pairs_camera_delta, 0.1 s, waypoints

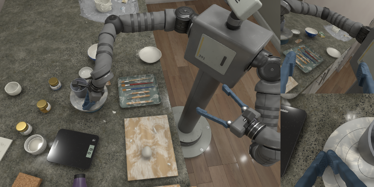R -277 68 1007, -46 60 66, -26 -80 54, 0. L 276 23 755, -56 -54 63, 77 -62 15, 124. Camera 974, 0 -54 -84

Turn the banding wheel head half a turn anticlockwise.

R: position x=+37 y=-7 z=+14 rotation rx=-0.5 ry=+0.4 rz=+0.2 | L: position x=-1 y=+0 z=+0
